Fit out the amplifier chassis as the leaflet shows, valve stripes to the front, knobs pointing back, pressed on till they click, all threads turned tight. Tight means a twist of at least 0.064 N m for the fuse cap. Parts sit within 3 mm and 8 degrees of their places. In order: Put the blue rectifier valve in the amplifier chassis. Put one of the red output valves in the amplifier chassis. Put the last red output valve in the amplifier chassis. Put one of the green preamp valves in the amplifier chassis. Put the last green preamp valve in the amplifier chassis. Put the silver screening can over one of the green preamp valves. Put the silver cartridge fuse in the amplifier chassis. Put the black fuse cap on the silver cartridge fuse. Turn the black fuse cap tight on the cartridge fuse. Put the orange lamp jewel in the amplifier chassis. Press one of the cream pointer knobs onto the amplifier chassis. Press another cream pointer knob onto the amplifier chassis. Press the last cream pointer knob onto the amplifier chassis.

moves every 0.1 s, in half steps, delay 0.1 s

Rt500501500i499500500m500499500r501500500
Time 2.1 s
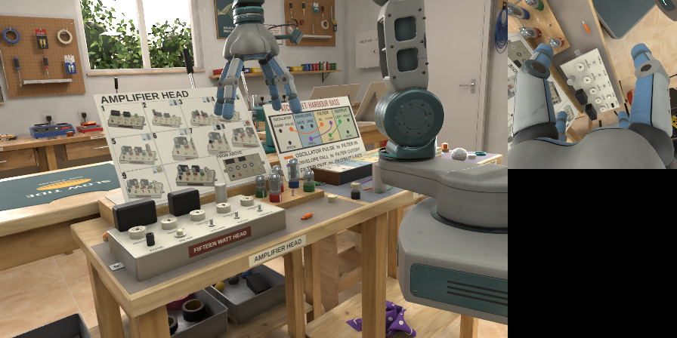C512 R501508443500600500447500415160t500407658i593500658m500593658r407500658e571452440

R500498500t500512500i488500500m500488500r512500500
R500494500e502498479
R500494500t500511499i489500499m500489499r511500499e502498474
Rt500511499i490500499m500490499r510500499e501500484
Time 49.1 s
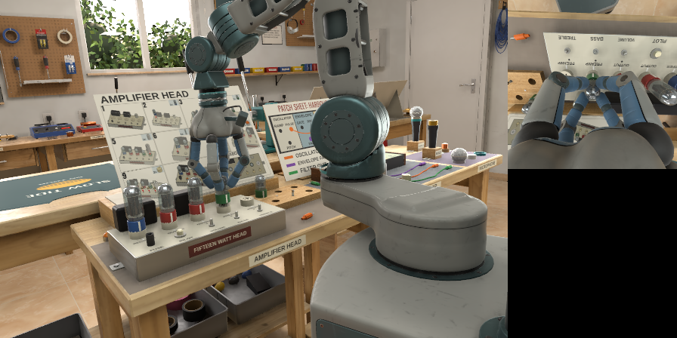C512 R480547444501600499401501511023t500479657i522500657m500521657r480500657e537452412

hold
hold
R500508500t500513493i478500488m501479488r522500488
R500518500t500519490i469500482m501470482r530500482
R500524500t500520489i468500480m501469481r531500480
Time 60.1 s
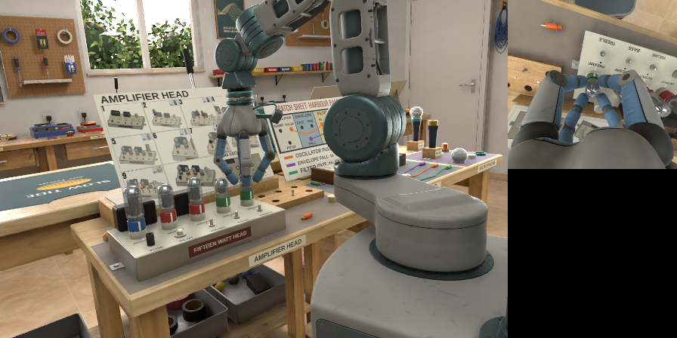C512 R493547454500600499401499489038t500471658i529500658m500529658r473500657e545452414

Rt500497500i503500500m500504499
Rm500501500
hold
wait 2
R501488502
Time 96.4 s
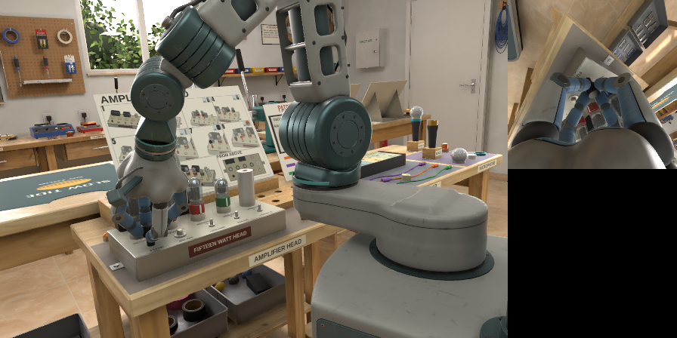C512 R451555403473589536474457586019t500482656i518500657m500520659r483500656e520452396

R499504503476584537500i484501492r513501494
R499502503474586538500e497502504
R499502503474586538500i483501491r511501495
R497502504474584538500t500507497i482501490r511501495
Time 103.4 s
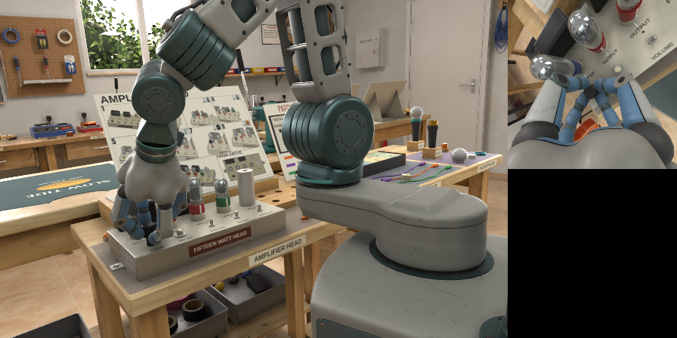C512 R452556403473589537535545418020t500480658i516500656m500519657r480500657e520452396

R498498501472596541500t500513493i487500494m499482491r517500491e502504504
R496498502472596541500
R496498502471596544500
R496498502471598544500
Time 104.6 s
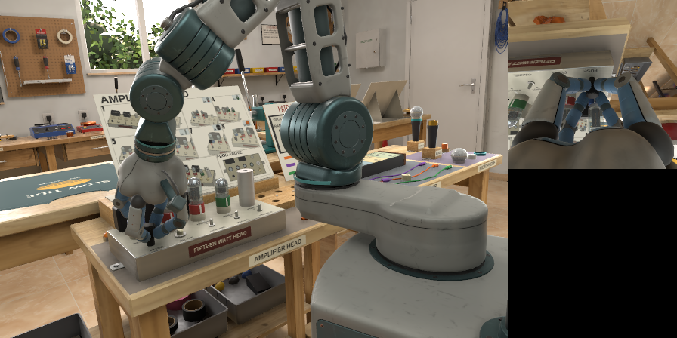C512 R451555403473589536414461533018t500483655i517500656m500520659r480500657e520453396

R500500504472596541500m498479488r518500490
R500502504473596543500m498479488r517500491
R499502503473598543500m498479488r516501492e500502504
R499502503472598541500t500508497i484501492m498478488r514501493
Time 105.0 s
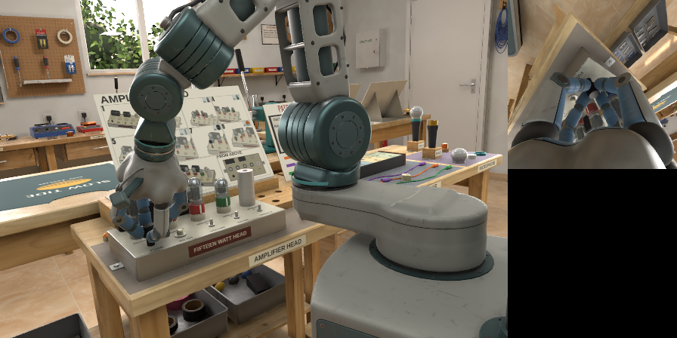C512 R451555403473589537472456585019t500483655i518500657m500521659r483500655e520453396

R500502504472596541500i483501491m498478488r514501493
R499502503472596541500i482501491m498478488r513501495
R499502503473596543500i481501489m499479488r512501495
R499502503473598543500i481501489m499479488r511501495
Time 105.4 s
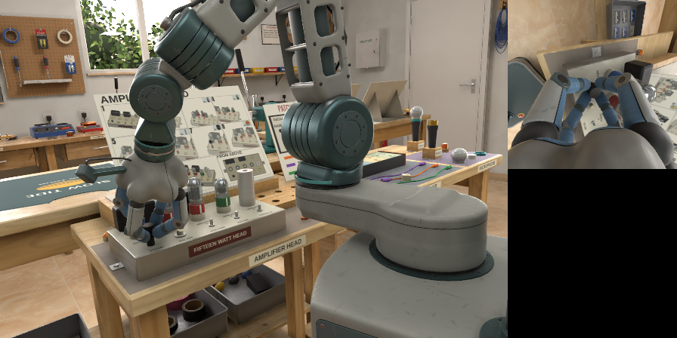C512 R451555403473589536546479586017t500482656i520500658m500519658r484500654e520453396

R499502503472598541500i480501489m499481489r511501495
R499502503477576534500i480501489m499482490r511501496
R499502503489538519500i479501488m499483491r511501496
Rt500510495i478501488m500484492r511501496
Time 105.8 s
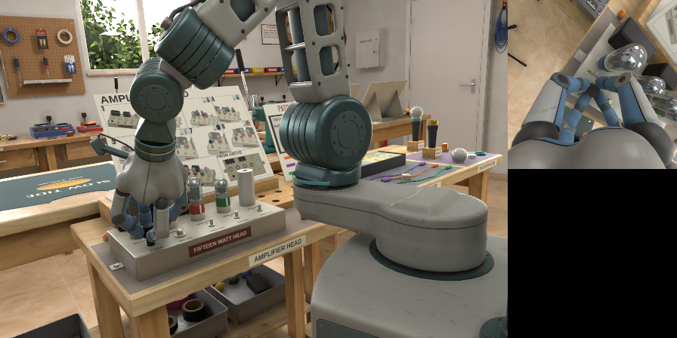C512 R451555403473589536589509545017t500481657i521500658m500517656r483500654e520452396

Ri479501489r511501496
hold
Rt500505498i489501495m500492497r506500498
Rt500500501i500500499m500500499r500500499
Rt500498500i502500500m500502500r498500500
Rt500496499i504500499m500504499r496500500
Rt500494499i506500499m500506500r493500501
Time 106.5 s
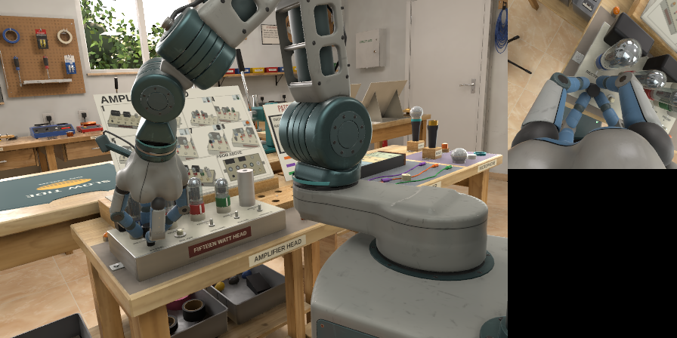C512 R451555403472589537590510543021t500479658i523500659m500519656r481500654e520452396

Ri504500499m500507501r490500502
Rr491500503
Ri499500500r498500502
R500500500506478490500i499500500m500501501
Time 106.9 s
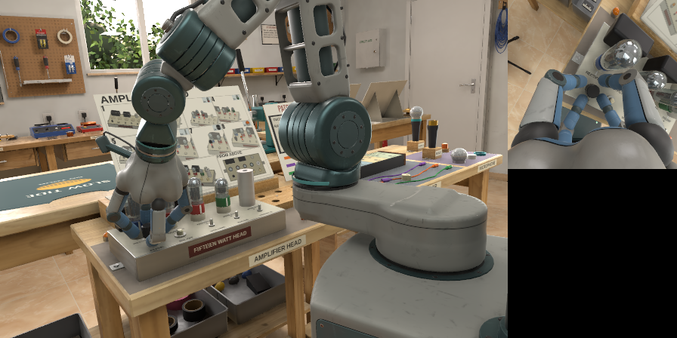C512 R451555403472589537589510543033t500474657i527500658m500526657r472500657e520452396

R500502500519440475500
R500502500527414464500
R500500500529404460500
R500500500529404460500
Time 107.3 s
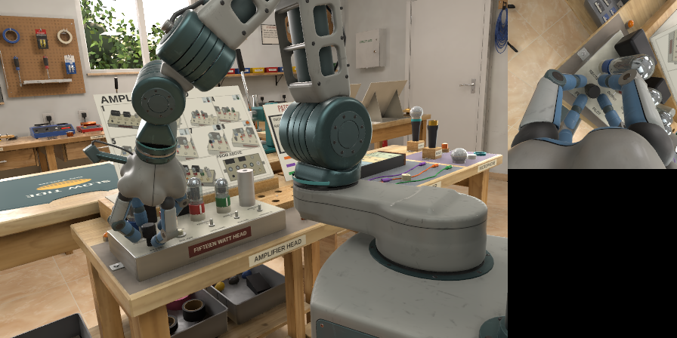C512 R451556403472589537560486578034t500474657i527500658m500526657r473500657e520452396

R500500500531404459500
R500500500531404459500
R500500500530402458500
R500500500528402459500
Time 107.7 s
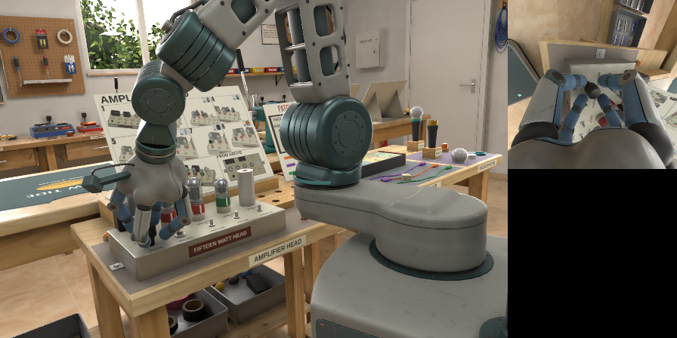C512 R451556403472589537488458590034t500474657i527500658m500526658r473500657e520453396

R500500500529404460500
R500500500529404460500
R501500502531404459500
R501500502531404459500
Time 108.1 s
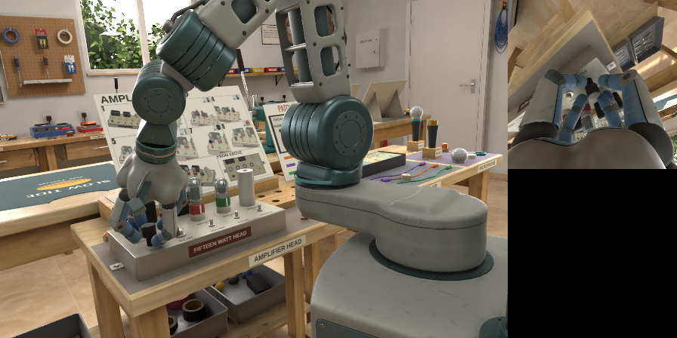C512 R451556403472589537423457547034t500474657i527500658m500526658r473500657e520453396

R500500500531404459500
R500500500529404460500
R500500500529404460500
R500500500531404459500
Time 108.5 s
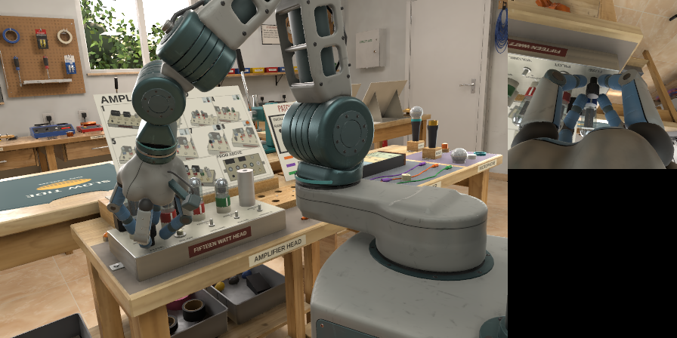C512 R451556403472589537405481474034t500474657i527500658m500526658r473500657e520453396

R499500498531404459500
R499500498530404458500
R500498500530404458500
R500500500529404460500
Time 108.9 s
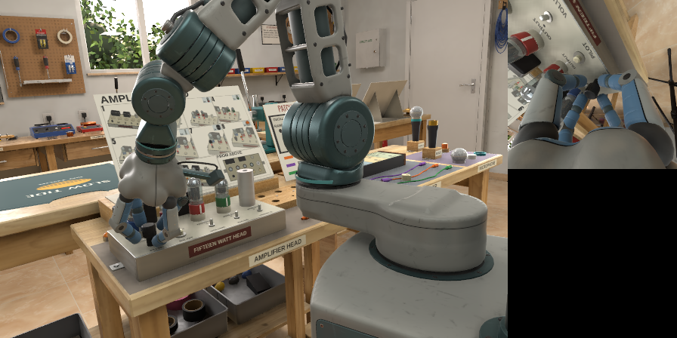C512 R451556403473589537446517418034t500474657i527500658m500526658r473500657e520453396

R500500500529404460500
R501500502531402459500
R500500500531402459500
R500500500529404460500
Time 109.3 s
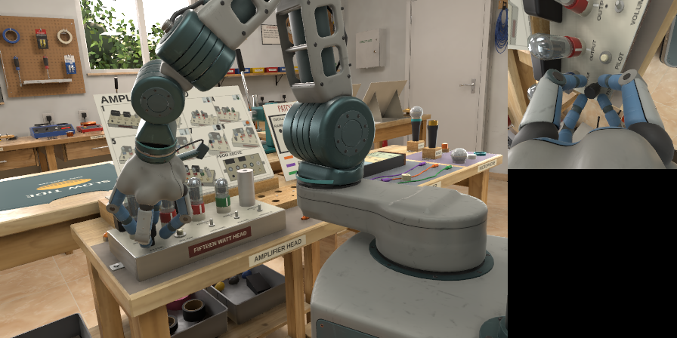C512 R451556403472589537520543412034t500474657i527500658m500526658r473500657e520453396

R500500500529404460500
R501500502529404460500
R500500500531404459500
R500500500525424469500
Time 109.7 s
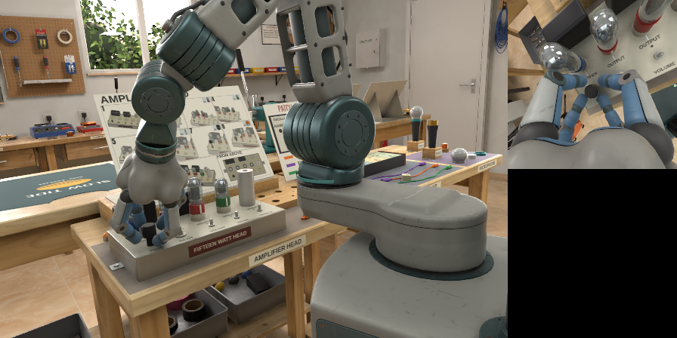C512 R451556403472589537581542459034t500474657i527500658m500526658r473500657e520453396

R500500500512462485500
hold
hold
hold
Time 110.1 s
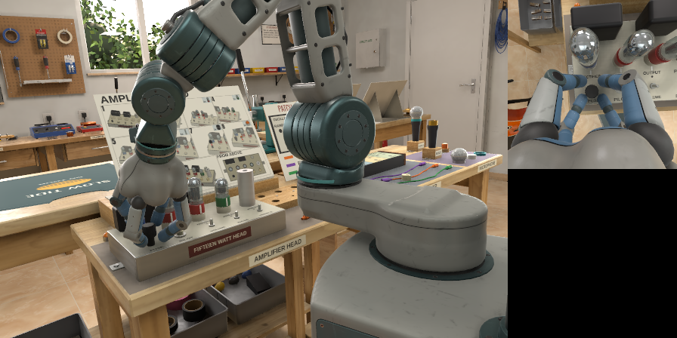C512 R451556403472589537592535485034t500474657i527500658m500526658r473500657e520453396

Rt500504500i495500500m500495500r505500500
hold
Rt500504500i495500500m500495500r505500500
Rt500504500i495500500m500495500r505500500
Rt500504500i495500500m500495500r505500500
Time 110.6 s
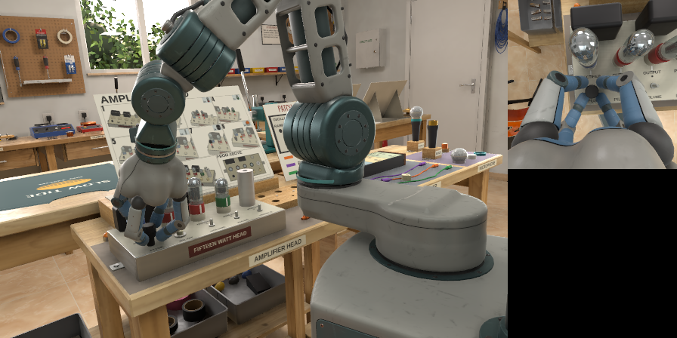C512 R451556403472589537592535485024t500478657i522500658m500522658r478500658e520453396

Rt500499500i495500500m500499500r499500500
Rt500502499i496500498m500495498r505500498
Rt500507496i490500494m500488494r512500494
Rt500509496i487500493m500486493r515500493
hold
R500498500494522510500i488500494
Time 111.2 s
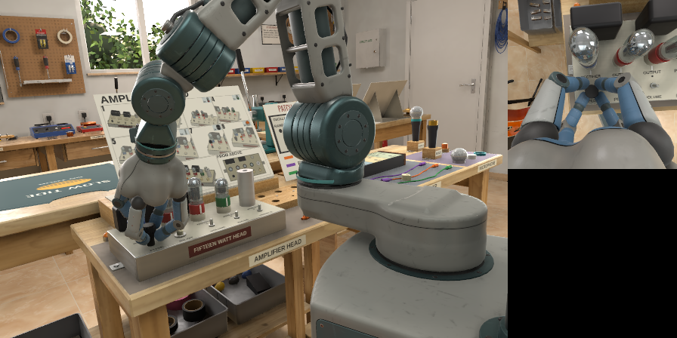C512 R451556403472589537592535485020t500480657i518500657m500519657r480500657e520453396

R500498500481558525500
R500498500473586536500i488500494m500486494
R500498500471596540500t500510495i486500493m500485492r516500492
R498500501472598541500t500512495i486500493m500483492r517500492
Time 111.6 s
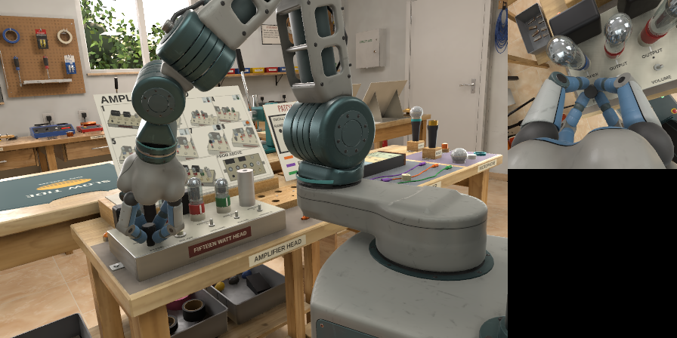C512 R451556403473589537568545442021t500479657i517500656m500519657r480500657e520453396

R498500501472596541500t500512494i486500493m500482491r518500491
R497498499472596541500
R498500501470598542500i488500494m499482491
R496500502471598544500
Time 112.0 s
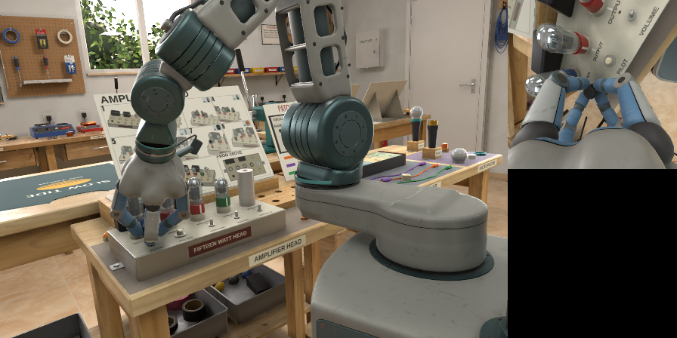C512 R452556403473589537498538407020t500480657i516500655m500519657r480500658e520453396

R496498502473596543500m499482491r520500489e500504504
R496498502472596541500
R497498504470596542500m499483492
R497500504470598542500t500509496m499483491
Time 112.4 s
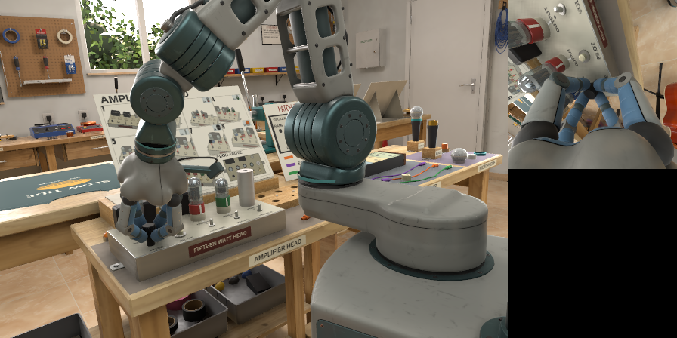C512 R451556403473589536430508429017t500482655i517500655m500518657r479500658e520453396

R499500503473598543500m498483491
R499500503473598543500m498483491
R499502503472596541500t500507497i486500494m498482490
R499502503472596541500m498481489r522500487
